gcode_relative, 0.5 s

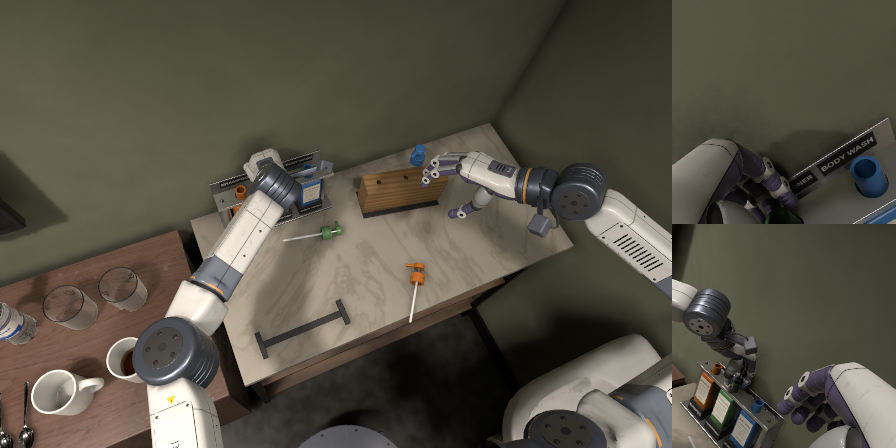R 494 -300 348, 20 43 -88, 84 39 38, 62, tips 15 8 124, 21 85 125, 4 86 125, -13 86 122, -28 88 109. L 736 -68 161, 8 -12 -99, -100 0 -8, 22, tips 15 -29 123, 21 -66 125, 4 -67 126, -13 -67 121, -27 -69 110. Camera 219 86 1055, 37 -24 -90, -39 -92 8

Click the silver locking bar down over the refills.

T1 G91 G1 X0.0 Y-0.1 Z0.0 A0.0 B0.0 C0.0 S62.0
T2 G91 G1 X0.2 Y-0.5 Z41.5 A0.0 B0.0 C0.0 S1.8
T2 M100 (thumb) 1.8 -17.5 -4.7
T2 M100 (index) -0.1 8.1 -2.3
T2 M100 (middle) 0.0 5.5 -1.4
T2 M100 (ring) 0.0 6.3 0.2
T2 M100 (little) 0.0 5.8 0.0
